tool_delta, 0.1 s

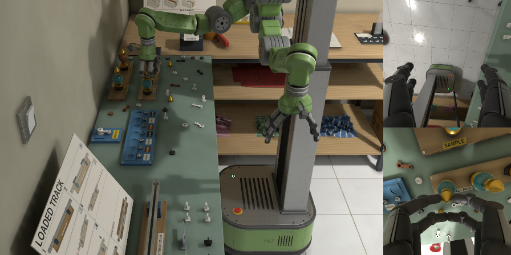R -181 917 1766, 0 100 1, 20 -1 98, 18, tips 18 -17 130, 18 17 131, -18 6 127, -18 -6 127. L 296 807 1162, 0 100 0, -100 0 -7, 126, tips 18 74 147, 18 -74 147, -18 -74 147, -18 74 147. Base. Camera 1016, 0 56 83, 100 1 0

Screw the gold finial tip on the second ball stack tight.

R503490501500499562485t500505498i500491497m500500501r500499501 L500500500500500500500 B500500500
